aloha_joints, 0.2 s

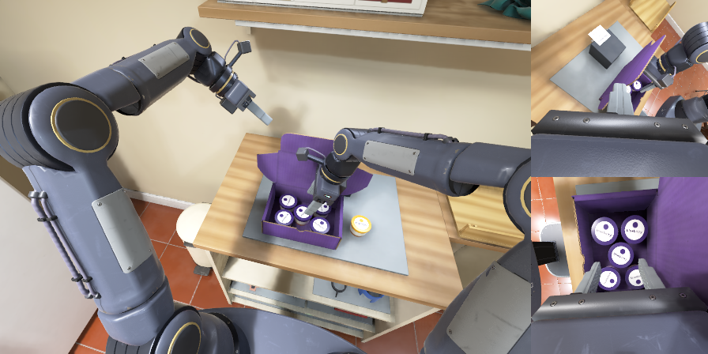R joints -21 34 3 96 -7 53 -63, 455 -10 120, -1 27 -96, 100 2 -1, 61. L joints -1 25 -2 70 26 79 -56, 543 140 304, 11 -70 -71, -79 -49 36, 0. Torso joints 471. Base. Camera 49 20 662, 64 16 -75, 24 -97 0
[-0.021, 0.442, -0.030, 1.221, 0.451, 1.375, -0.972, 0.00, -0.361, 0.593, 0.056, 1.671, -0.120, 0.919, -1.107, 0.56, 0.471, 0.000, 0.000, 0.000]

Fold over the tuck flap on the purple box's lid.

[-0.107, 0.491, -0.012, 1.179, 0.433, 1.320, -0.882, 0.00, -0.288, 0.481, 0.041, 1.716, -0.060, 0.976, -1.087, 0.48, 0.471, 0.000, 0.000, 0.000]
